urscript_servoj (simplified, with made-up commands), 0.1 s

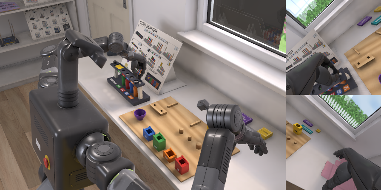R joints 93 85 -50 118 -94 90 -149, 418 -395 274, 0 0 -100, 100 0 0, 96, tips 15 -12 123, 21 106 124, 4 106 125, -13 107 122, -28 104 102. L joints 90 73 -69 110 70 -72 37, 520 357 163, 0 0 -100, -100 0 0, 5, tips 17 -32 125, 16 -59 126, 7 -45 63, -10 -43 56, -22 -42 51. Torso joints 189. Base. Camera -201 -881 985, 43 72 -55, 85 -53 -3
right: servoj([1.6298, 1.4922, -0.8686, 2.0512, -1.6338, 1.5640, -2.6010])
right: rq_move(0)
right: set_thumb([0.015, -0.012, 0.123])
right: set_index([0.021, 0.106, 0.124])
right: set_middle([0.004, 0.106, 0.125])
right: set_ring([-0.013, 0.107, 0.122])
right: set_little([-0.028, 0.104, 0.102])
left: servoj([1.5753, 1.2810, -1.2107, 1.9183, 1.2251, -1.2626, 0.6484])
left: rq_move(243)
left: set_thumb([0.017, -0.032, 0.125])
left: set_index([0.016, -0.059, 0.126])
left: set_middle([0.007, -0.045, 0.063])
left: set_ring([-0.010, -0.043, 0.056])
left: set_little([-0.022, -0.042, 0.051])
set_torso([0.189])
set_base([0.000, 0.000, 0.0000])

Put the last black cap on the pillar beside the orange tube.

left: servoj([1.5635, 1.2832, -1.2153, 1.9222, 1.2146, -1.2510, 0.6549])
left: rq_move(255)
left: set_thumb([0.018, -0.047, 0.120])
left: set_index([0.019, -0.045, 0.121])
left: set_little([-0.021, -0.041, 0.051])
set_base([0.000, 0.000, -0.0001])
